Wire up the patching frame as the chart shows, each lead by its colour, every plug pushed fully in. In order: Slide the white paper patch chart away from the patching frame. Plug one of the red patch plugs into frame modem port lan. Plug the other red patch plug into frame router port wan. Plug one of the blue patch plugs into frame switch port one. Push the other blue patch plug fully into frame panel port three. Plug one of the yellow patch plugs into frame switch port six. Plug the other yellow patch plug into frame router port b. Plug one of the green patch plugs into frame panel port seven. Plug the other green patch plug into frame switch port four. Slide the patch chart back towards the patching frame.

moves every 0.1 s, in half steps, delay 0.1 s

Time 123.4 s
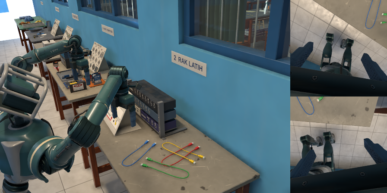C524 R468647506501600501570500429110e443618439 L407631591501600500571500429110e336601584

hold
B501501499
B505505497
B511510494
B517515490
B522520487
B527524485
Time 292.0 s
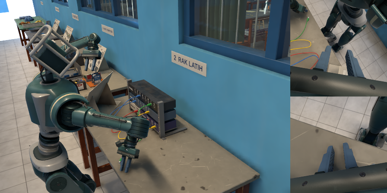C524 R457742538472585455415500552021e483654501 L404636655485576437403500523034e341619691

R498470508497492501504
R494454533497488501500e511476535
R485448560496484503503
R478450581496482503500
R476462589495480502500
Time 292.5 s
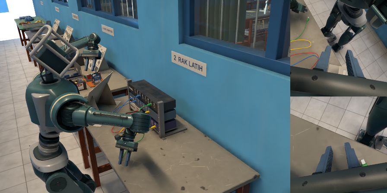C524 R455733545476584452411500545028e485650508 L404636655485576437403500523034e341619691

R479482584496480500500
R481500571497482501500
R488516541499488502500
R496524516499492502500
R501520503
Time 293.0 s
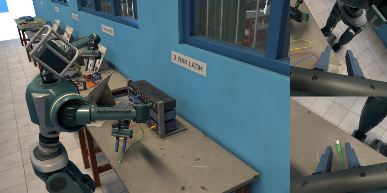C524 R450730564483582445405500530028e485653531 L404636655485576437403500523034e341619691

R500508500
hold
hold
R505516498500502500500e499502502
R509532496500504500500e498512499
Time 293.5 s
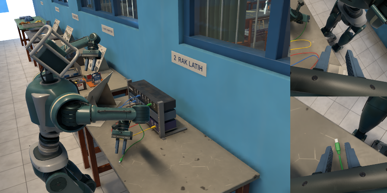C524 R450732565483582445404500528028e484654532 L404636655485576437403500523034e341619691

R505540491e496518503
R499538493
R498528495
R499516497
hold
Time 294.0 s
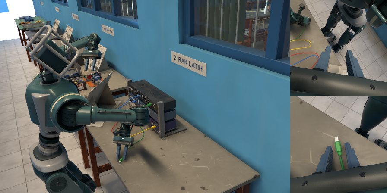C524 R451741563483582445405500530028e484658533 L404636655485576437403500523034e341619691

R500502500
hold
hold
R500502500
R500504500
hold
hold
R500504500500500500472
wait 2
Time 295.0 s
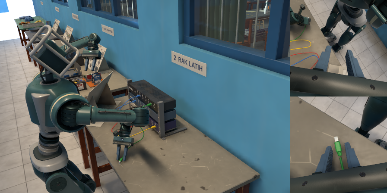C524 R451742563483582445405501530026e483659533 L404636655485576437403500523034e341619691

hold
hold
hold
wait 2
R494492499499510502500
R491478500496522503500
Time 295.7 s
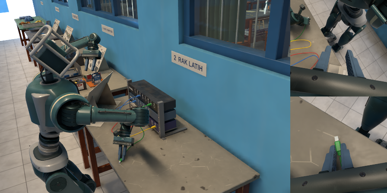C524 R451742563483582445405500530011e483659533 L404636655485576437403500523034e341619691

R489456499494536503500
R482438500490548506500
R475430505487554507500
R470428514487556507500e506478467
R471430525488554510500e505478473
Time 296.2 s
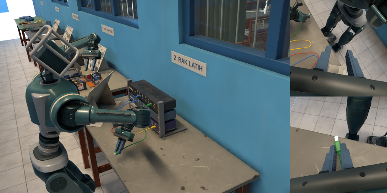C524 R446728564458576451424500565011e485655525 L404636655485576437403500523034e341619691

R477432535489554512500e504480475
R481436544491556513500e502486474
R485436551493556514500e501488476 L503500499500498500497
R488438553493554517500e500492473 L512508490500494500500
R492440554495554518500e499496475 L524518481497486501500
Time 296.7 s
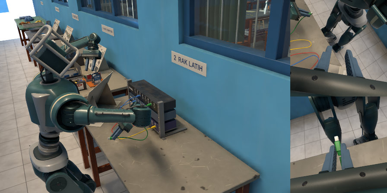C524 R441710575430567474465500594011e486650519 L404637655486576437403500522031e341619691

R499442558497556519500e500492470 L546530463496474500500
R509444561497556519500 L564540450496464500496
R519446564501556521500 L577548443494458499500
R526450563502556522500 L580550442494458499500e519500503
R534454565504556522500e493518465 L580550442494458499500e521498502
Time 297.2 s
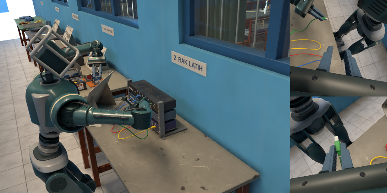C524 R443695591416553514516500599011e486649511 L419646643504573432400500494027e344620692

R539458563507554522500e490538463 L578548441492458498495e525496499
R538456562510556521500e486552461 L580550442493458496500e530496500
R533450562512556520500e484548462 L577550443495458497500e538492497
R522448557515554519500e484534465 L568550447495458497500e536488496
R511450548516550517500e484530467 L558546453496460495500e536484492
